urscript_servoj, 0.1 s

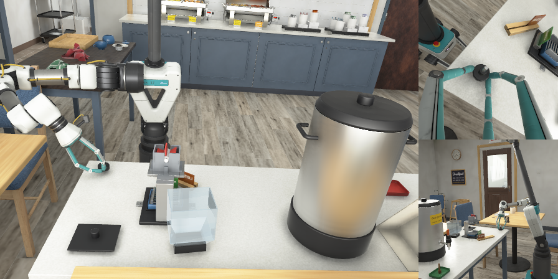R joints 120 84 -109 117 -59 65 -156, 468 -199 26, 0 60 -80, 100 0 0, 27, tips 0 -45 200, 6 4 199, -7 4 200. Torso joints 142. Base. Camera 1565 -13 700, -88 17 -45, 15 99 8
servoj([2.0877, 1.4688, -1.9077, 2.0496, -1.0342, 1.1360, -2.7256])
rq_move(215)
set_thumb([0.000, -0.045, 0.200])
set_index([0.006, 0.004, 0.199])
set_middle([-0.007, 0.004, 0.200])
set_torso([0.142])
set_base([0.000, 0.000, 0.0000])

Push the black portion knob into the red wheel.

servoj([2.2315, 1.2852, -1.9089, 2.0868, -1.2333, 1.2925, -2.3987])
rq_move(236)
set_thumb([0.000, -0.017, 0.195])
set_index([-0.001, -0.016, 0.192])
set_middle([-0.001, -0.014, 0.194])
set_base([0.000, 0.000, -0.0004])
